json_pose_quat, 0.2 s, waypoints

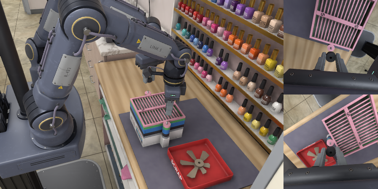R 465 -244 203, -1 2 -100, 41 91 1, 27. L 467 -40 203, 0 0 -100, -98 -21 0, 26. Base. Camera 141 -803 755, 29 74 -61, 94 -34 3
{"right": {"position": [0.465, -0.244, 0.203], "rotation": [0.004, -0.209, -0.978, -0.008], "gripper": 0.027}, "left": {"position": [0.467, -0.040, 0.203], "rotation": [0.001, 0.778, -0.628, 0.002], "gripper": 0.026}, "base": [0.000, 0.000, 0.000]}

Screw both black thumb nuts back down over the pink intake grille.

{"right": {"position": [0.464, -0.244, 0.194], "gripper": 0.000}, "left": {"position": [0.466, -0.039, 0.193], "rotation": [0.000, 0.778, -0.629, 0.002], "gripper": 0.000}}
